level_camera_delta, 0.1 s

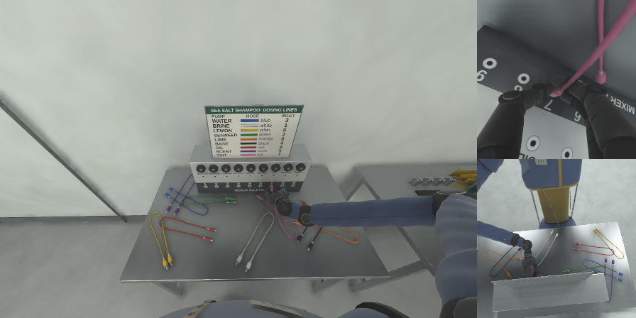R 211 823 589, 0 60 80, -92 32 -24, 0, tips 0 -14 176, 15 1 174, -15 17 178. Base. Camera 1749, 0 68 73, 100 0 0

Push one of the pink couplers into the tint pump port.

R500500486500500500499t500524487i500490495m500477490 B500500500
